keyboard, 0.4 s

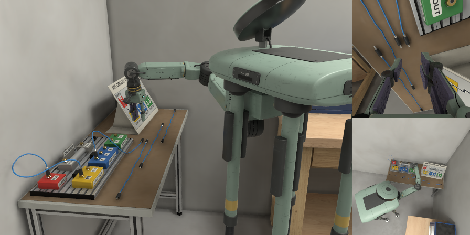R -197 525 1517, 6 98 20, -87 -4 49, 36. Base. Camera 1462, -1 33 94, 100 2 0

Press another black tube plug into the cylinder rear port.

> d5 f21 w23 i5 q2 l5
